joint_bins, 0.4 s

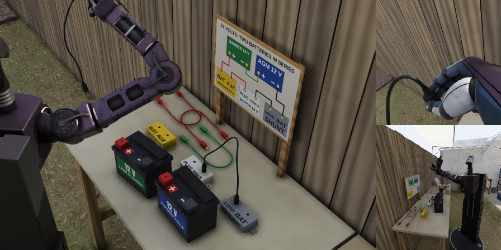R joints 132 64 -86 116 88 -65 108, 469 -149 1411, 37 76 -53, 90 -44 0, 12, tips 12 26 104, 20 51 106, 6 51 106, -8 36 47, -18 35 42. Torso joints 740. Base. Camera -889 -618 2115, 75 9 -65, 11 -99 0

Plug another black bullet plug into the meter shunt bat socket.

128 128 128 128 128 128 128 1 128 128 128 128 128 128 128 128 128 128 128 128 128 128 128 128 128 128 128
